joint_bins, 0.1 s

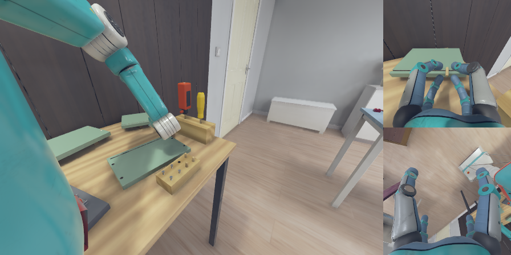R joints 9 147 4 84 -33 104 92, 306 -457 530, 0 0 -100, 0 100 0, 126, tips 0 -73 123, 72 0 123, 0 72 123, -72 0 123. L joints 68 64 -121 99 -159 102 110, 420 594 75, 33 93 -17, 71 -12 69, 26, tips 0 20 123, 20 0 123, 0 -20 123, -19 0 123. Torso joints 446. Base. Head 46 26. Camera 141 66 291, 63 65 -43, 72 -70 0

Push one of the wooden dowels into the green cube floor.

128 128 128 128 128 128 128 255 128 128 128 128 128 128 128 128 128 128 128 128 125 125 128 124 126 126 130 44 128 125 128 126 128 128 128 130 128 131 128 128 128 128 128 128 128 128
